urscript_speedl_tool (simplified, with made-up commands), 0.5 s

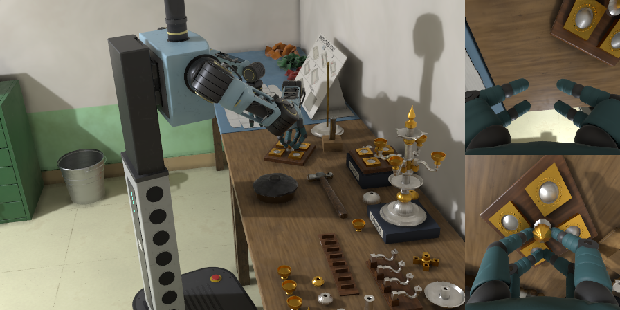R 170 920 1896, 0 100 1, 85 0 52, 19, tips 19 -18 130, 19 17 130, -19 5 126, -19 -4 126. L 40 891 2028, 0 100 0, -1 0 -100, 34, tips 19 25 110, 19 -25 109, -19 -25 110, -19 25 110. Base. Camera 967, -3 45 89, 100 6 0

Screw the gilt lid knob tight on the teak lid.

right: speedl(in_tool([0.001, -0.007, 0.002, 0.01, 0.00, 0.37]), a=5)
right: rq_move(244)
right: set_thumb([0.000, 0.000, 0.000])
right: set_index([0.000, 0.000, 0.000])
right: set_middle([0.000, 0.000, 0.000])
right: set_ring([0.000, 0.000, 0.000])
left: speedl(in_tool([0.000, 0.000, 0.000, 0.00, 0.00, 0.00]), a=5)
left: rq_move(177)
left: set_thumb([0.000, 0.000, 0.000])
left: set_index([0.000, 0.000, 0.000])
left: set_middle([0.000, 0.000, 0.000])
left: set_ring([0.000, 0.000, 0.000])
set_base([0.000, 0.000, 0.000])
